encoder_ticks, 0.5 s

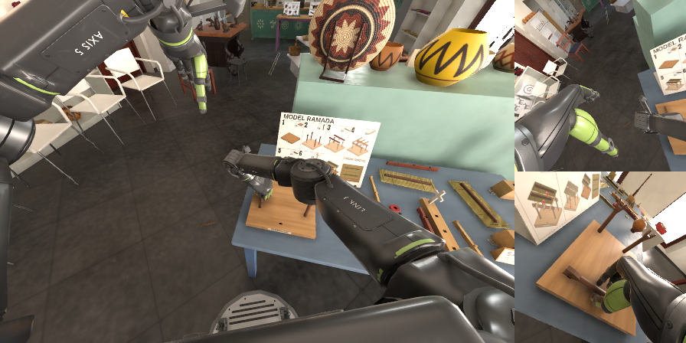R joints 71 -5 -102 38 -109 102 -23, 523 -94 800, 0 1 -100, -34 -94 -1, 9, tips 15 29 124, 15 63 127, 6 43 74, -10 40 66, -21 39 59. L joints 106 22 -71 88 -110 100 -119, 532 59 1236, 0 0 -100, -100 0 0, 96, tips 15 12 123, 21 -106 124, 4 -106 125, -13 -107 122, -28 -104 102. Torso joints 454. Base. Head -8 48. Camera 102 -10 1422, 66 -9 -74, -14 -99 0
2854,1996,888,2483,809,3208,1782,9,15,29,124,15,63,127,6,43,74,-10,40,66,-21,39,59,3258,2294,1243,3051,797,3187,700,96,15,12,123,21,-106,124,4,-106,125,-13,-107,122,-28,-104,102,454,0,0,2048,1957,2591

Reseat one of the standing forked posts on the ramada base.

2854,1997,890,2484,810,3204,1782,0,16,38,122,18,49,123,6,43,72,-10,40,66,-21,40,59,3258,2294,1243,3051,797,3187,699,96,15,12,123,21,-106,124,4,-106,125,-13,-107,122,-28,-104,102,454,0,0,2048,1957,2591
